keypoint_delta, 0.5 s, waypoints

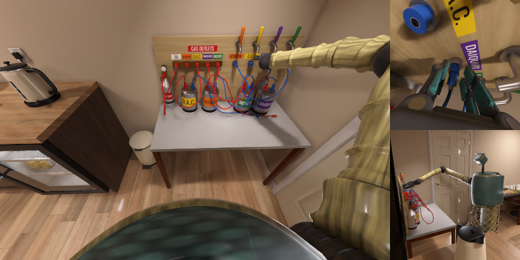R 506 339 971, 45 33 83, 59 -81 1, 35. Base. Camera 687, 0 72 69, 100 0 0

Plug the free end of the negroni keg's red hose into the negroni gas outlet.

R488492482503497500498504500 B500500500
